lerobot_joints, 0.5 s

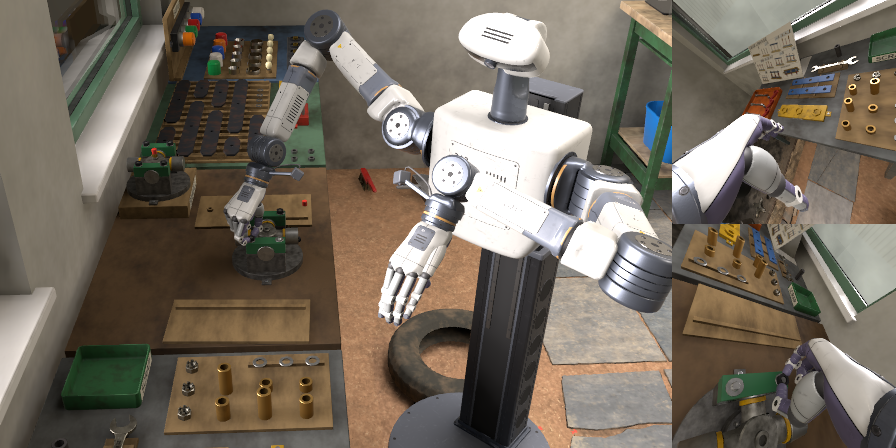R joints 30 119 -73 123 108 -8 -17, 328 -493 99, 0 0 -100, 99 17 0, 5, tips 17 32 107, 18 59 108, 7 44 63, -10 41 57, -22 41 52. L joints 101 35 -81 124 69 -96 85, 476 74 300, 0 0 -100, -100 0 0, 96, tips 15 12 123, 21 -106 124, 4 -106 125, -13 -107 122, -28 -104 102. Torso joints 686. Base. Camera 1338 660 1085, -64 -56 -52, -66 75 1
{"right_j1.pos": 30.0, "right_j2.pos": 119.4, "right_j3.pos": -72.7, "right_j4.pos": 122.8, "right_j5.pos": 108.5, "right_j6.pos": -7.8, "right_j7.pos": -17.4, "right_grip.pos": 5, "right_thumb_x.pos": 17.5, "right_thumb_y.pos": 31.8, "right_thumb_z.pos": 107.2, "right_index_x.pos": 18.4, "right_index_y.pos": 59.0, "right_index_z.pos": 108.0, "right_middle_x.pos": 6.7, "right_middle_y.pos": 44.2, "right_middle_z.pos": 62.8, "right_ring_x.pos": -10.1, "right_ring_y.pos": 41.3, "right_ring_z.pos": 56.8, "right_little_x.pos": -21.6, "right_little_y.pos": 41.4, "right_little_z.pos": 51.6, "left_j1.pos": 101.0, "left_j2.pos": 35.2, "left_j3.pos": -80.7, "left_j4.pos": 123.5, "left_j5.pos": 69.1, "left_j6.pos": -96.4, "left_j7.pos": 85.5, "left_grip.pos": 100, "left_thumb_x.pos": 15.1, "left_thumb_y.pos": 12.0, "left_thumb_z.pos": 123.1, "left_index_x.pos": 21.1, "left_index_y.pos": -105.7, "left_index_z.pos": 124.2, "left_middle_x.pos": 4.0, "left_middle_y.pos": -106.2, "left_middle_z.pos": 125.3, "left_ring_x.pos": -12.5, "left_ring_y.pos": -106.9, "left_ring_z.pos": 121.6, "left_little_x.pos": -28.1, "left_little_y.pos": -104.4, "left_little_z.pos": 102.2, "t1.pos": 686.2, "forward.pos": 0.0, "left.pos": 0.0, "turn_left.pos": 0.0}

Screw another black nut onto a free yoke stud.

{"right_j1.pos": -5.4, "right_j2.pos": 129.4, "right_j3.pos": -56.4, "right_j4.pos": 126.7, "right_j5.pos": 121.5, "right_j6.pos": 16.7, "right_j7.pos": -8.9, "right_grip.pos": 0, "right_thumb_x.pos": 20.6, "right_thumb_y.pos": 54.7, "right_thumb_z.pos": 92.3, "right_index_x.pos": 23.1, "right_index_y.pos": 37.4, "right_index_z.pos": 92.0, "right_middle_x.pos": 6.8, "right_middle_y.pos": 44.2, "right_middle_z.pos": 62.7, "right_ring_x.pos": -10.3, "right_ring_y.pos": 41.5, "right_ring_z.pos": 56.6, "right_little_x.pos": -21.6, "right_little_y.pos": 42.3, "right_little_z.pos": 50.7, "left_j1.pos": 101.1, "left_j2.pos": 35.0, "left_j3.pos": -80.7, "left_j4.pos": 123.4, "left_j5.pos": 69.1, "left_j6.pos": -96.5, "left_j7.pos": 85.5, "left_grip.pos": 100, "left_thumb_x.pos": 15.1, "left_thumb_y.pos": 12.0, "left_thumb_z.pos": 123.1, "left_index_x.pos": 21.1, "left_index_y.pos": -105.7, "left_index_z.pos": 124.2, "left_middle_x.pos": 4.0, "left_middle_y.pos": -106.2, "left_middle_z.pos": 125.3, "left_ring_x.pos": -12.5, "left_ring_y.pos": -106.9, "left_ring_z.pos": 121.6, "left_little_x.pos": -28.1, "left_little_y.pos": -104.4, "left_little_z.pos": 102.2, "t1.pos": 686.1, "forward.pos": 0.0, "left.pos": 0.0, "turn_left.pos": 0.0}
